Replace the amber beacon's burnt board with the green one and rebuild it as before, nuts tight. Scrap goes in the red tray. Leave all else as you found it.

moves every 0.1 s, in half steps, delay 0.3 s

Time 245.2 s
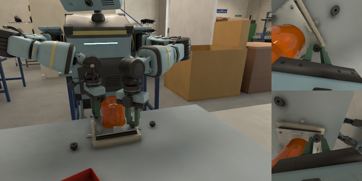C518 R456581424500600499441500581024e383504413 L497581403500600501589500455025e549516458

hold
R500500500500490500500 L500502500500490500500
R500500500500462500500 L500500500500462500500
R500500500500432500500 L500500500500432500500
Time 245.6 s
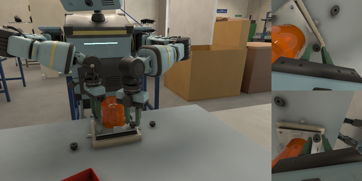C518 R456581424500600499441500581032e383504413 L497581403500600501589500455033e549516458

R500500500500408500500e500498500 L500500500500406500500
R500500500500392500500 L500500500500392500500
R500500500500386500500 L500500500500386500500
R500500500500384500500e500500500 L500500500500384500500
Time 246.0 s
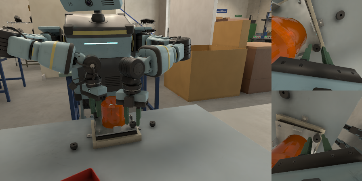C518 R456581424500600499427500568032e383504413 L497581403500600501596500472033e549516458

R500500500500386500500 L500500500500386500500
R500500500500386500500 L500500500500386500500e500494500
R500500500500386500500 L500500500500386500500
R500500500500386500500e502496501 L500498500500386500500
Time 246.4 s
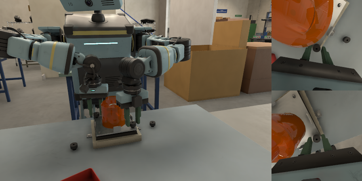C518 R456581424500600499401500485032e383505413 L497581403500600500581500558033e549517458

R500500500500386500500 L500500500500386500500
R500498500500384500500 L500500500500384500500
R500500500500386500500e502500501 L500502500500386500500
R500500500500386500500 L500500500500386500500
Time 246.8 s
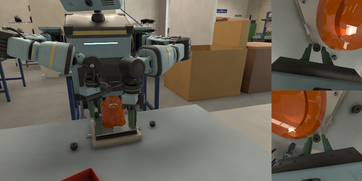C518 R456581424500600500446500416032e383505413 L497581403500600500510500600033e549516458

R500500500500386500500 L500500500500386500500
R500502500500386500500e504500499 L500500500500386500500
R500500500498386499500 L500500500500386500500
R500498500498384499500 L500500500500384500500e498496499
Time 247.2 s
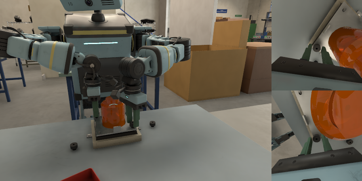C518 R456581424500600500529500404032e383505413 L497581403500600500431500572033e549517458

R500500500500384500500 L500500500500384500500
R500500500500386500500e500498500 L500498500500386500500
R499502502500386500500 L500502500502386501500
R500498500500386500500 L500500500502386501500
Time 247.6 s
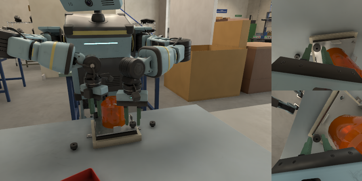C518 R456581424500600499591500459032e383505413 L497581403500600500400500495033e549517458

R500500500500386500500e500498500 L500500500500386500500
R500500500500384500500 L500500500501384498500
R500500500500388500500 L500500500500388500500
R500500500500404500500e500498500 L500500500500402500500e500496500
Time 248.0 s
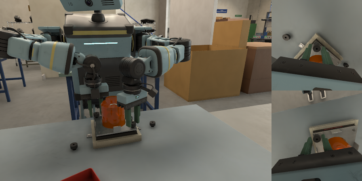C518 R456581424499600500591501541032e383505413 L497581403500600500438500422033e549518458

R500500500501424498467 L500500500500424500467
R500500500500458500500 L500498500500458500500
R500502500500486500500
hold
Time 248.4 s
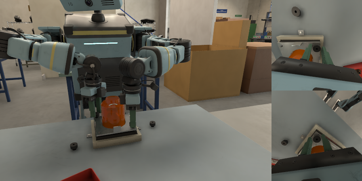C518 R456581424499600499534501594032e383505413 L497581403500600500513500401033e550518458

R500502500500508500500 L500500500500508500500
R500502500500536500500 L500500500500534500500
R500502500500566500500e500498500 L500500500500566500500
R500502500500592500500 L500502500500592500500
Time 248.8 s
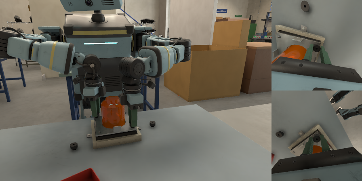C518 R456581424500600500515501599024e383505413 L497581403500600500531500405025e550518458

R500502500500608500500 L500502500500608500500
R500502500500614500500e500498500 L500502500500612500500
R500502500500614500500 L500502500500614500500
R500502500500616500500 L500502500500614500500
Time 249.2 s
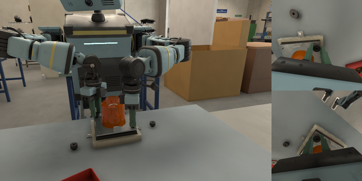C518 R456581424500600499556501583024e383505413 L497581403500600500488500401025e549518458

R500502500500614500500e500498500 L500502500500614500500
R500502500500614500500 L500502500500616500500
R500502500500614500500 L500502500500614500500
R498502499500616500500e500500500 L500502500500614500500
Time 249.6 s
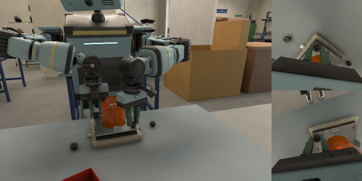C518 R456581424500600499599500513024e383505413 L497581403500600500418500443025e549518458

R498502499500616500500 L500502500500616500500
R498502499500616500500e500498500 L502502501500616500500
R498502499500616500500 L502502501500616500500
R498502499500614500500e500498500 L502502501500614500500e502492501
